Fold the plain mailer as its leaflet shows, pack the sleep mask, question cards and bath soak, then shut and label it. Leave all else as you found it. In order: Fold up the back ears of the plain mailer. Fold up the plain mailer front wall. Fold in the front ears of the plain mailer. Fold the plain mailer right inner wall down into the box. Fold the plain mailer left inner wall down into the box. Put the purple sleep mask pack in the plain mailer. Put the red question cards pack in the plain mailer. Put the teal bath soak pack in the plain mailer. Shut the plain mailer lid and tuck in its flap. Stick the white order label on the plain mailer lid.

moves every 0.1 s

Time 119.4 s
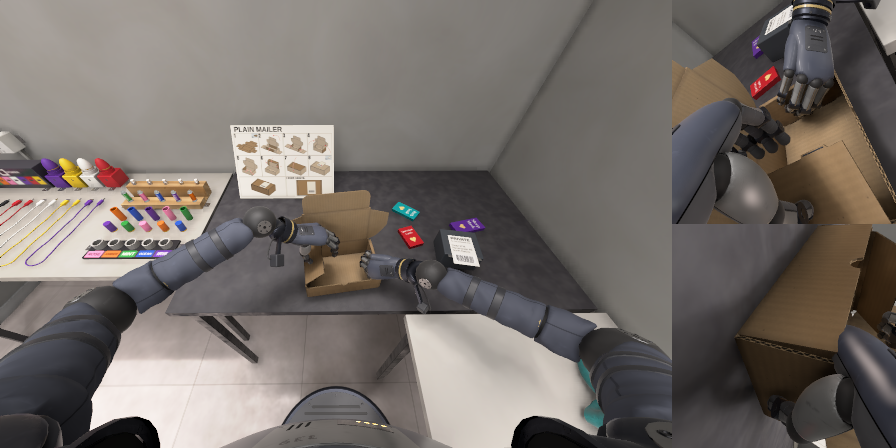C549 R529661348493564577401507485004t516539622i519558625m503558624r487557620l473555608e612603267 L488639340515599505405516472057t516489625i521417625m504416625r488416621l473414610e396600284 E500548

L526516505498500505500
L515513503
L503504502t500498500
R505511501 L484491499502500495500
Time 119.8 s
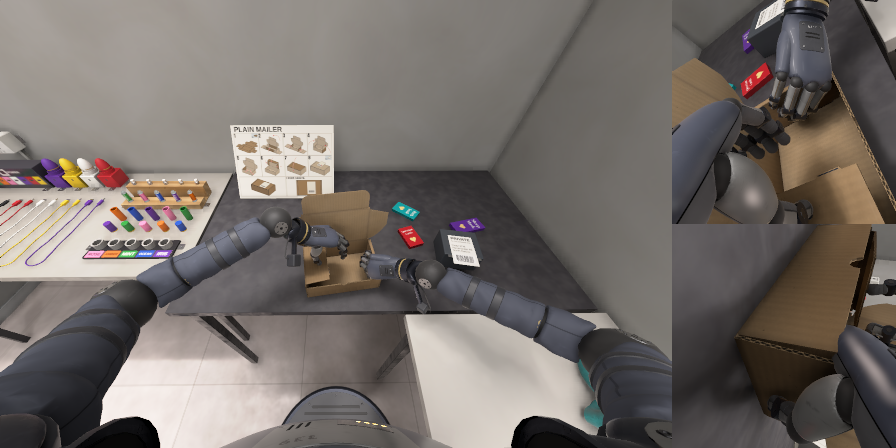C549 R529662348494564576401508486004t516539622i519558625m503558624r487557621l473556608e611603267 L493642341511599503405512472056t515488625i521417625m504416625r488416621l473414609e403601288 E500548

L466480495503500490500e462490476
L449478490504502486500
L440483485504503484500t500501499
L436491485503502485500t500502499
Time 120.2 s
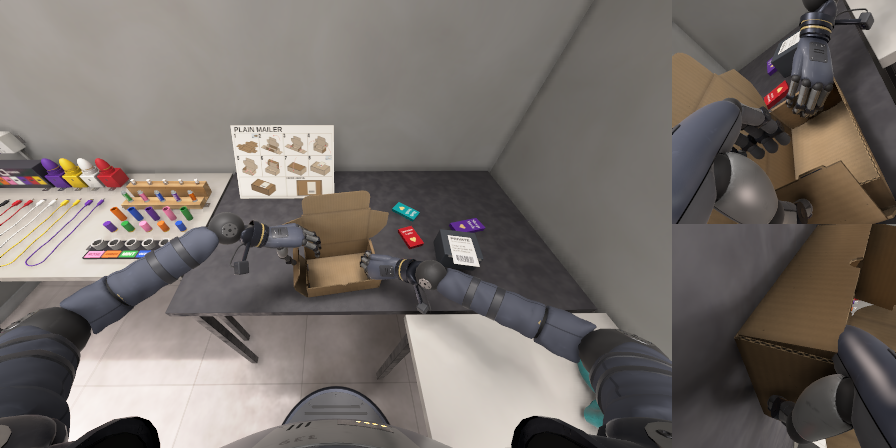C549 R529662348494564577401508486004t516539622i519558625m503558624r487557621l473556608e612603267 L472634336531595508409532475056t515488624i521417625m504416625r488416621l473414609e385597273 E500548

L435498488503501488500t500502500
L435506491502501490500
R504512501 L437512492502500492500
L449517495501500494500
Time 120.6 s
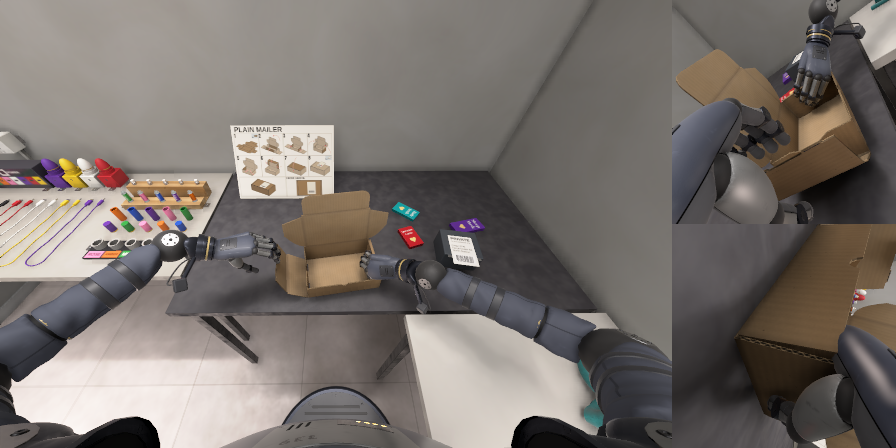C549 R529662349494564577401508486004t516539622i519558625m503558624r487557621l473556608e612603267 L446637331544589512414545477058t515490624i521417625m504416625r488416621l473414610e373593254 E500548

L464519497501500497500
L481514499
L494506501500500500500
hold
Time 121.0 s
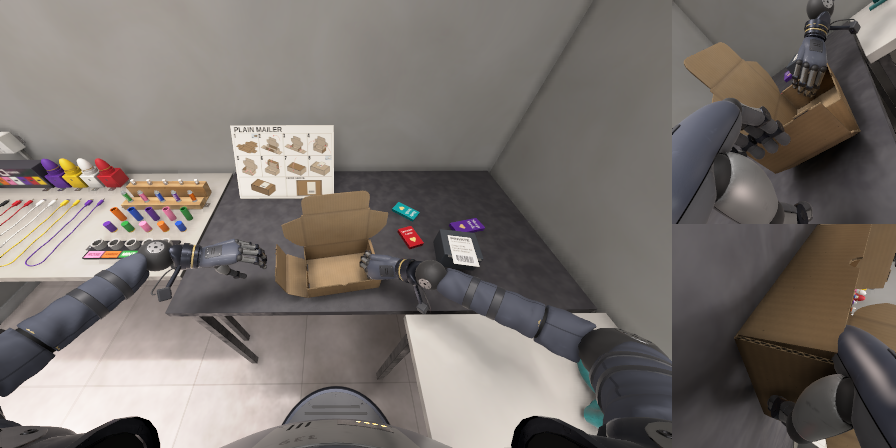C549 R529662348493564577401507485004t516539622i519558625m503558624r487557621l472556608e612603267 L439641330546588513415547478058t515489624i521417625m504416625r488416621l473414609e372593250 E500548

hold
L512511503499502500500t500496500i500504500m500504500r500504500l500503500
L524520505499504499500t500495500i500505500m500505500r500505500l500504500
L534515507500503497500t500495500i500505500m500505500r500505500e516518513
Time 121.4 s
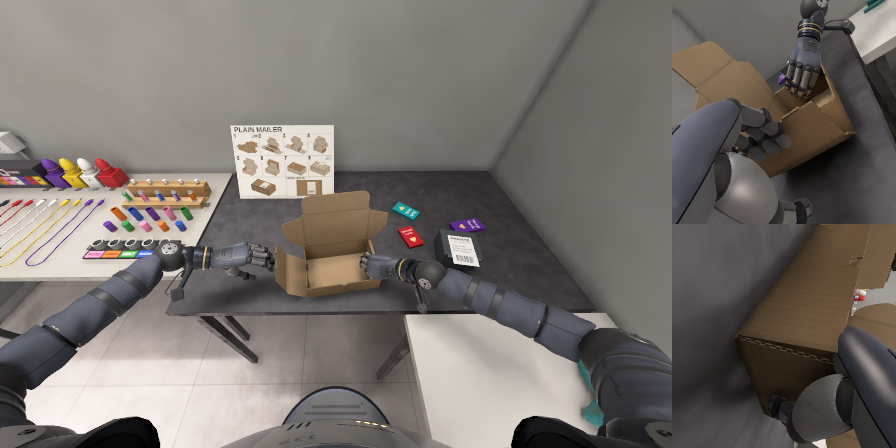C549 R529662349493564577401507485004t516539622i519558625m503558624r487557621l473556608e612603267 L445646331547588510415548480050t515486624i521421625m504420625r488420621l473418610e375598252 E500548

L538504508502501494500t500499500i500501500m500501500r500504500l500504500e514515511
L539497507502500491500t500492499i500504500m500502500
R505511501 L538497507502500489500t501483497i500509499m500504499
L536498507503500488500t501478495i500512498m500507498
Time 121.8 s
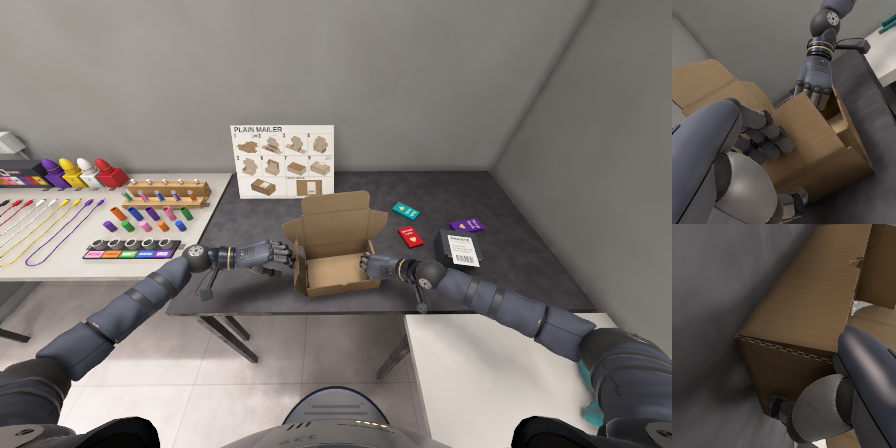C549 R529662349493564577401507485004t516539622i519558625m503558624r487557621l472556608e612603267 L460645333557581512421558482038t515477623i521426625m504424625r488423621l473421610e382605256 E500548

L534501507503500486500t500505501i500498500m500500501
L532505506503500487500
L529507506502499492500i500491501m500497501
L523507505498500506500i500495501
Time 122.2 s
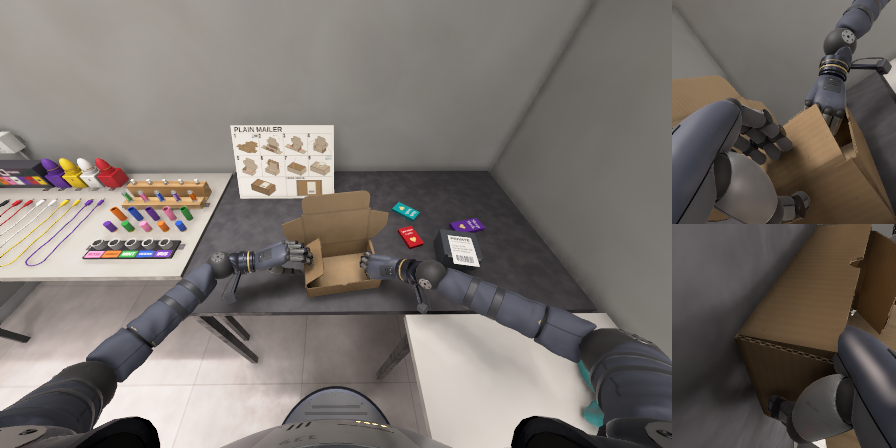C549 R529662348494564577401508485004t516539622i519558625m503558624r487557621l473556608e612603267 L474646335570570516432572485041t515481624i521424625m504425625r488423621l473421610e393615257 E500548

L517506504495500521500i500498501e487477524
L512506503494500529500i500501500
L510507503493500532500m500498501
L510508503492500532500
